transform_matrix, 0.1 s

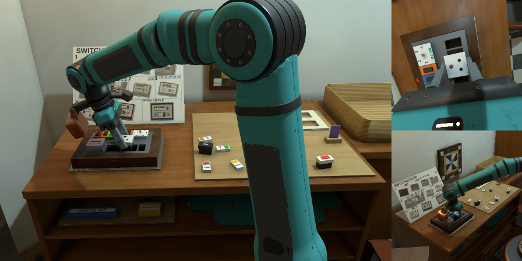R 449 468 846, 6 -35 -94, -99 -15 -1, 44. Camera -379 145 1318, 88 11 -46, 12 -99 -1
matrix: 0.134 -0.989 0.061 0.449 -0.926 -0.146 -0.348 0.468 0.353 -0.010 -0.936 0.846; gripper: 0.044

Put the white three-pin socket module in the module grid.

matrix: 0.134 -0.989 0.060 0.449 -0.926 -0.147 -0.347 0.468 0.352 -0.009 -0.936 0.844; gripper: 0.034
